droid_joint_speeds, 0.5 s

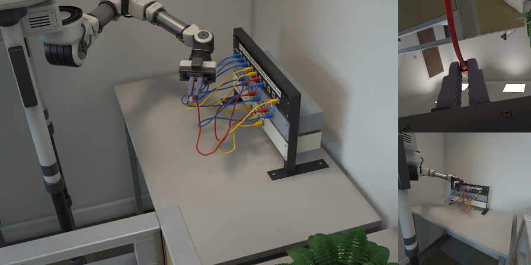R joints -57 93 101 118 15 55 -88, 568 -199 291, -45 -85 -28, 89 -46 -1, 10. Torso joints 686. Base. Camera 193 -1484 1111, 23 78 -58, 95 -32 -4

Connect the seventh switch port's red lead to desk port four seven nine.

[0.06, -0.05, 0.05, 0.01, -0.27, -0.39, -0.35, 1.00, 0.000, 0.000, 0.000, 0.000]
